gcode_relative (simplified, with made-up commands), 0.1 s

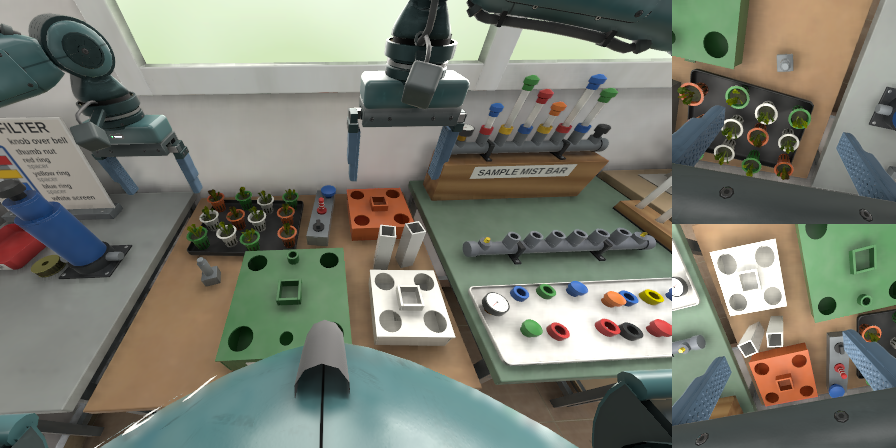R 406 -101 342, 0 0 -100, 0 100 0, 110. L 482 305 269, 0 0 -100, 0 100 0, 110. Base. Head -2 45. Camera 112 -3 532, 70 -3 -71, -4 -100 0

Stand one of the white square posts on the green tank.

M100 (base) 2.5 -0.1 0.0
